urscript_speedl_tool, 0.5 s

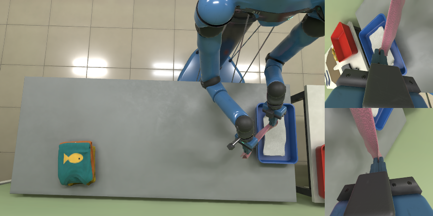R 428 1246 2, 31 81 -50, 61 -57 -55, 4. L 563 1247 140, 23 78 -57, -64 57 51, 3. Base. Camera 1452, 1 99 17, 100 -1 0

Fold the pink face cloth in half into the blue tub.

speedl(in_tool([0.115, 0.145, 0.079, -0.12, 0.27, -0.56]), a=5) # right
rq_move(251) # right
speedl(in_tool([-0.087, -0.046, 0.003, 0.20, -0.25, -0.55]), a=5) # left
rq_move(249) # left
set_base([0.000, 0.000, 0.000])
